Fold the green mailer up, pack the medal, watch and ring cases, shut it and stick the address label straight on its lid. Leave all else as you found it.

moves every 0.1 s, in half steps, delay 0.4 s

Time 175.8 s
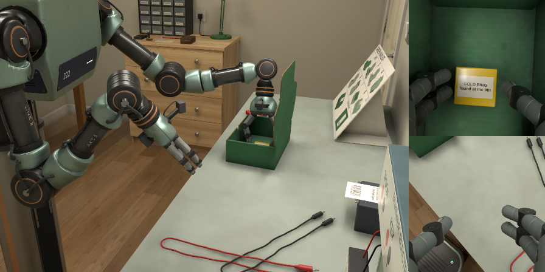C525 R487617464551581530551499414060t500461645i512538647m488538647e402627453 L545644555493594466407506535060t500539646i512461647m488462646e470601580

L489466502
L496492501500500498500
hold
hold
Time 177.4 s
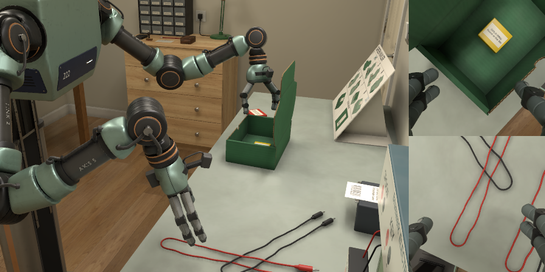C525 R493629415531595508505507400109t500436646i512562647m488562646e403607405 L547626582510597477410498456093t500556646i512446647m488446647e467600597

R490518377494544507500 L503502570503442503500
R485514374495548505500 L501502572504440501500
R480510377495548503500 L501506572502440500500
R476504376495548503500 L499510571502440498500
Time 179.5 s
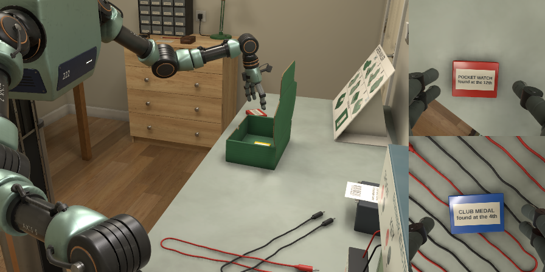C525 R478644327510598480410500455101t500441646i512560647m488559647e413587392 L550644632521598507532500405085t500551646i512448647m488449647e459597615

Rt500498499i500500499m500499500 Lt500501500i500501500m500501500
Rt500507499i500492500m500491500 Lt500494500i500507500m500509500
Rt500509499i500490499m500488500 Lt500492500i500510500m500512501
Rt500510500i500489500
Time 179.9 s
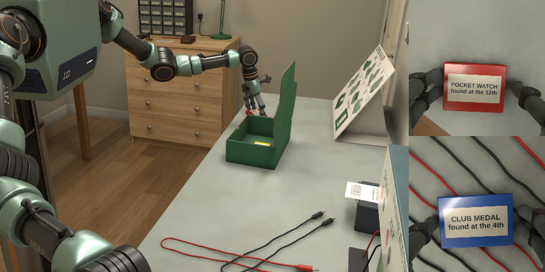C525 R478651326510597480411500455097t500443646i512557647m488556647e414588393 L550650632522597508533500406083t500550645i512450647m488451646e459598614

R498500502500498498500t500497500i500499500m500499500 Lt500503500i500500499m500501500
Rt500503501i500497501m500496501 Lt500498500i500503500m500504500
Rt500510501i500493501m500492501 Lt500491499i500507499m500507499
Rt500514500i500491500m500490500 Lt500486499i500510500m500510500
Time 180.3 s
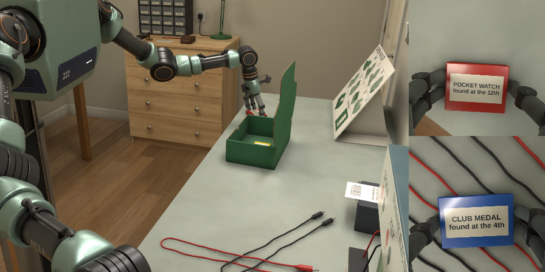C525 R478651326509597480411499455086t500448645i512551646m488551646e414588393 L550650632521597508533501406072t500545646i512457647m488456646e459598614

Ri500491500m500490500
Rt500514500i500488500m500487500 Lt500486498i500513499m500513499
R500500502i500487500
Lt500487499
hold
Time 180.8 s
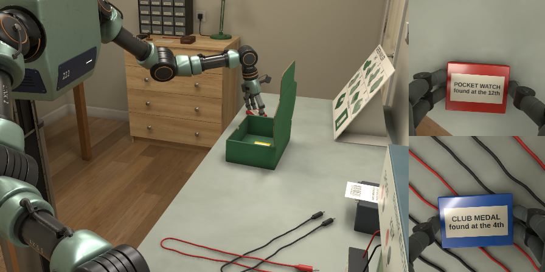C525 R478651326510597480411500455084t500449646i512550647m488550646e414588393 L550650632521597508533501406070t500544645i512457647m488456646e459598614

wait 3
R500478502 L498480500
R500454502 L498454500
R498424500 L500424502
R496404499 L498402502
R496394501 L498394502
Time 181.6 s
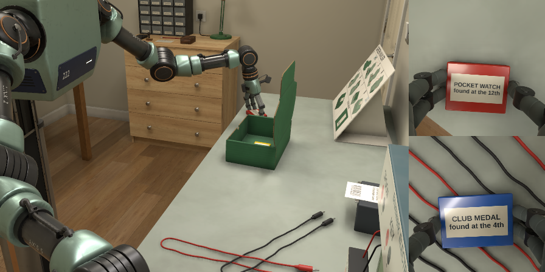C525 R478649327510597480411500455084t500448646i512549647m488549647e413588392 L550649632521597508533501406070t500545646i512458647m488457646e459598614

R498402502 L496404501
R498438502 L498440500
hold
L498498502
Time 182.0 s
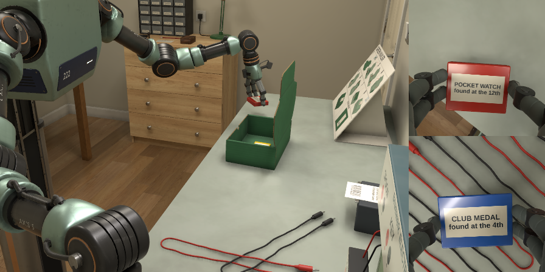C525 R478631326510597480411500455084t500448646i512549647m488549647e410583388 L550631632522597508533500406070t500545646i512458647m488457646e461594618

hold
hold
hold
hold
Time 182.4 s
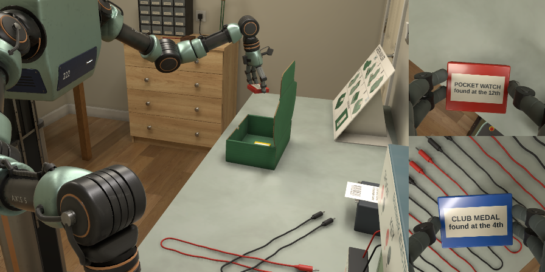C525 R478623326510597480411500455084t500448646i512549647m488549647e410580387 L550623632522597508533500406070t500545646i512458647m488457646e462591619

hold
R497496503
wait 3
L497502475501528504500
L499504449502556509500
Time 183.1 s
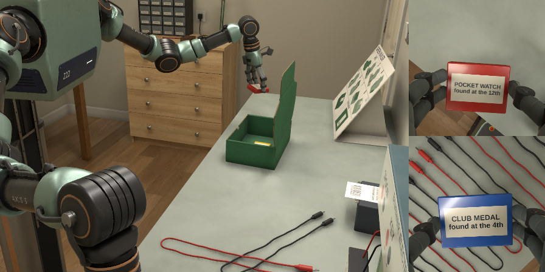C525 R478623327510597480411500455084t500448646i512549647m488549647e410580387 L550623632522597508533500406070t500545646i512458647m488457646e462591619

L499504438502568509500
L499502438501568506500
L499502438501566504500
L501502441501566504500
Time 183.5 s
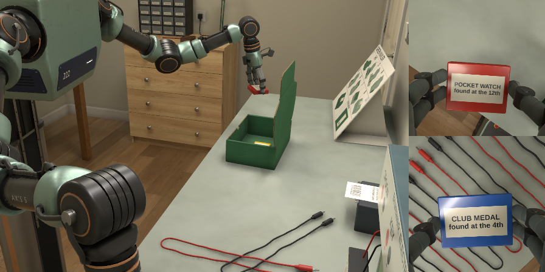C525 R478623327510597480411500455084t500448646i512549647m488549647e410580387 L550624627520598504513502401070t500545646i512458647m488457646e463592616

L501502439499566504500
L499502438497566503500
L499502440498566502500
L498500442498566500500
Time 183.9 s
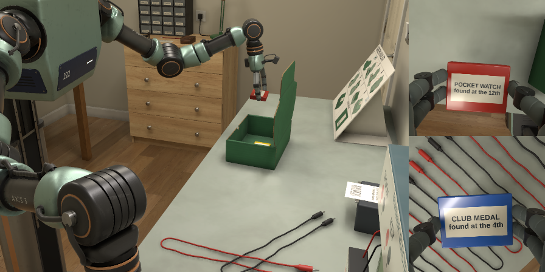C525 R478623327510597480411500455084t500448646i512549647m488549647e410580387 L550625613516599497463503407070t500545646i512458647m488458646e466594610

L499498440498566500500
L499498440498566500500
L499498440497566497500
R498498502 L496498442495568495500
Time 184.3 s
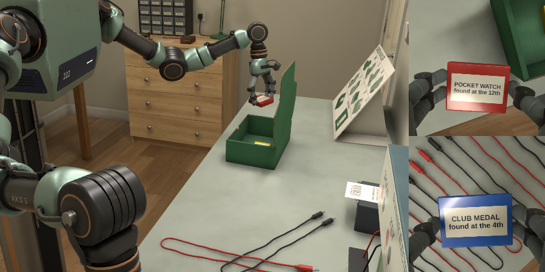C525 R478623327510597480411500455084t500448646i512549647m488549647e410580387 L550626599511599489423501436070t500545646i512458647m488458646e469595603

L496496442495566495500
L496496442495566495500
L494496441495566495500
L496496446493562494500
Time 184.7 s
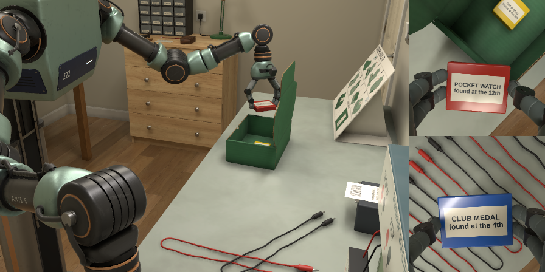C525 R478623326510597480411500455084t500448646i512549647m488549647e410580387 L550626585505598483402502482070t500545646i512458647m488458646e472595595

L497496467495538495500
L496496491498514498500
hold
hold
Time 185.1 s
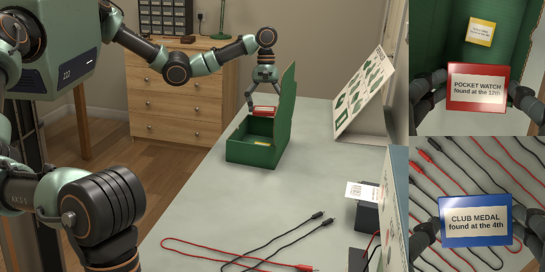C525 R478623326510597480411500455084t500448646i512549647m488549647e410580387 L549625572499598478405506529070t500545646i512458647m488458646e474595587

hold
hold
L506530499501500504500
L511560496501502506500
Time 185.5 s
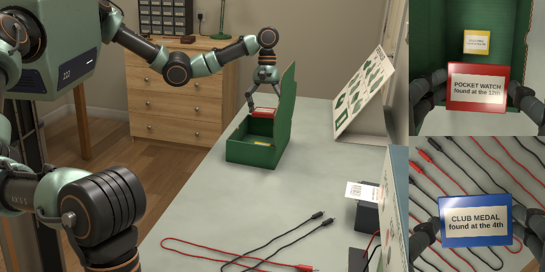C525 R478623327510597480411500455084t500448646i512549647m488549647e410580387 L549625571499597477407507535070t500545646i512458647m488458646e474595587

L507570495
L502568500
L497562503
L495556503
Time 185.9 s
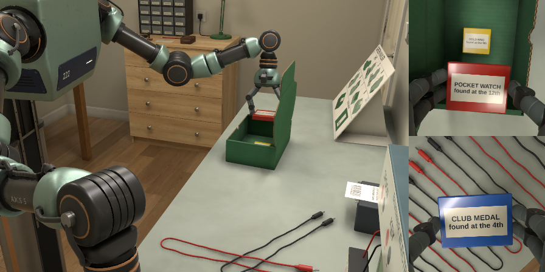C525 R478623326510597480411500455084t500448646i512549647m488549647e410580387 L550630571496597478407505535070t500545646i512458647m488458646e475594586

L498542502
L498526502
L498512502
hold
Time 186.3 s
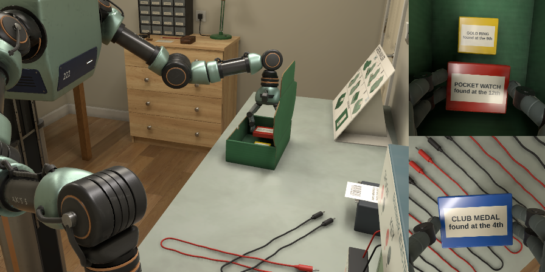C525 R478623327510597480411500455084t500448646i512549647m488549647e410580387 L550646570495597478407504536070t500545646i512458647m488458646e473596584

hold
hold
Lt500487499i500510499m500510499
Lt500490499i500509499m500508499
